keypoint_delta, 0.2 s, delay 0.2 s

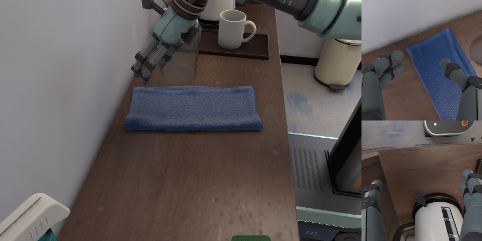R 301 417 1061, 0 100 0, -17 0 -99, 126, tips 0 -75 146, 12 74 147, -12 74 147. L -60 375 533, -45 89 6, 49 19 85, 59, tips 0 39 146, 12 -38 147, -12 -38 146. Camera 1323, 0 71 71, 100 0 0

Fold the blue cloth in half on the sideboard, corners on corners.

done
